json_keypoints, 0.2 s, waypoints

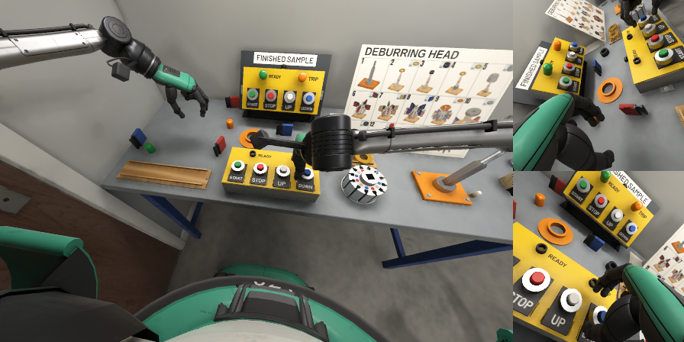R 401 -50 98, 0 -1 -100, 100 -4 0, 46, tips 15 17 124, 23 77 125, 6 78 125, -9 40 66, -21 39 60. L 539 284 133, -1 0 -100, -37 93 1, 46, tips 15 -16 124, 24 -77 126, 6 -77 126, -10 -40 66, -21 -39 60. Base. Head 9 49. Camera 122 14 464, 56 10 -82, 15 -99 -1
{"right": {"points": [400.8, -49.0, 218.3, 367.9, -48.7, 98.3, 434.0, -51.3, 98.4], "thumb": [15.4, 16.6, 123.8], "index": [23.3, 77.1, 125.3], "middle": [5.7, 78.2, 124.9], "ring": [-9.5, 39.7, 65.8], "little": [-21.2, 38.8, 59.8]}, "left": {"points": [539.9, 283.7, 253.0, 526.9, 314.9, 133.2, 551.2, 253.4, 132.8], "thumb": [15.1, -16.3, 124.4], "index": [24.2, -77.3, 125.8], "middle": [5.6, -77.4, 125.8], "ring": [-10.2, -39.9, 65.7], "little": [-21.4, -39.0, 59.6]}, "base": [0.0, 0.0, 0.000], "head": [0.149, 0.859]}

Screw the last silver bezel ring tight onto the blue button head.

{"right": {"points": [399.3, -61.6, 221.4, 369.4, -77.5, 101.8, 428.0, -48.5, 101.1], "thumb": [15.5, 16.5, 123.9], "index": [23.3, 77.2, 125.2], "middle": [6.1, 76.7, 124.9], "ring": [-9.5, 39.7, 65.4], "little": [-21.0, 38.8, 59.9]}, "left": {"points": [539.1, 282.0, 254.0, 526.2, 313.2, 134.2, 550.4, 252.0, 133.8], "thumb": [15.8, -16.2, 124.3], "index": [24.2, -77.7, 125.8], "middle": [5.7, -76.8, 125.8], "ring": [-10.2, -40.0, 65.8], "little": [-20.6, -39.1, 59.4]}, "base": [0.1, 0.2, 0.000], "head": [0.148, 0.857]}
